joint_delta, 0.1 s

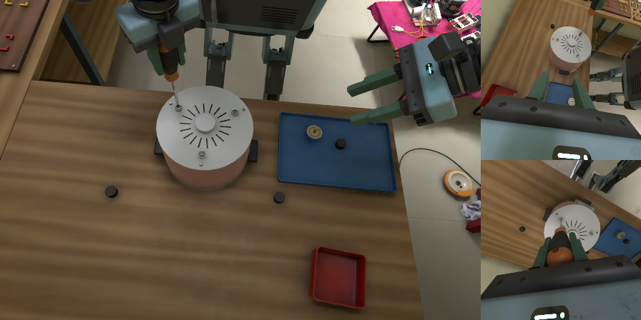R joints 123 42 -80 129 -72 98 -130, 348 -152 285, 0 0 -100, -62 78 0, 33. L joints 121 64 -86 117 127 -63 139, 425 165 323, 1 -71 -71, -100 -1 0, 46. Torso joints 448. Base. Camera 718 -32 730, -40 4 -92, -7 100 7

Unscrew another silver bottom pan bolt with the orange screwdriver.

R526501483497513489608468 L502500501500501499501500 B500500500
